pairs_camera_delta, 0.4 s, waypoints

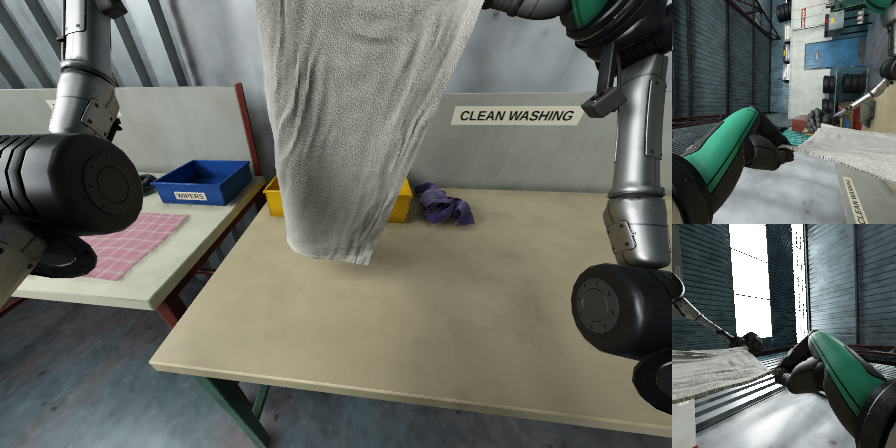R 171 -289 271, -85 -29 44, -40 -20 -89, 0, tips 14 39 125, 19 51 126, 4 50 126, -13 47 122, -28 49 109. L -73 -337 265, 88 4 47, -47 3 88, 0, tips 13 -35 126, 17 -51 125, 4 -49 125, -13 -47 121, -28 -49 109. Base. Head 6 24. Camera 1253, -2 -82 -58

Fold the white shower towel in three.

R: position x=+2 y=-3 z=+10 rotation rx=-0.8 ry=+2.5 rz=-3.7 thumb thumb_x=+4 thumb_y=+24 thumb_z=-10 index index_x=+0 index_y=-14 index_z=-6 middle middle_x=+1 middle_y=-7 middle_z=-4 ring ring_x=+0 ring_y=+1 ring_z=+0 little little_x=+0 little_y=+0 little_z=+0 | L: position x=+0 y=+13 z=+22 rotation rx=-0.3 ry=+2.6 rz=-3.7 thumb thumb_x=+4 thumb_y=-27 thumb_z=-10 index index_x=+2 index_y=+14 index_z=-5 middle middle_x=+0 middle_y=+4 middle_z=-2 ring ring_x=+0 ring_y=+0 ring_z=+0 little little_x=+0 little_y=+0 little_z=+0 | base forward=+0 left=+0 turn_left=+0.0
